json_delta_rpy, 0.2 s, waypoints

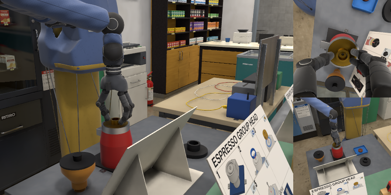R 725 -369 199, 0 0 -100, 92 38 0, 48, tips 0 -35 176, 15 34 178, -15 35 178. Base. Camera 1568 -1038 588, -68 68 -28, 71 71 0

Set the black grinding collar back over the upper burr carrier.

{"arm": {"position": {"x": -0.1, "y": 0.7, "z": 6.2}, "rotation": {"roll": 0.0, "pitch": 0.0, "yaw": 0.8}, "grip": 0.39, "thumb": {"thumb_x": 0.0, "thumb_y": -8.5, "thumb_z": 0.0}, "index": {"index_x": 0.0, "index_y": 8.5, "index_z": 0.0}, "middle": {"middle_x": 0.0, "middle_y": 8.0, "middle_z": 0.0}}}
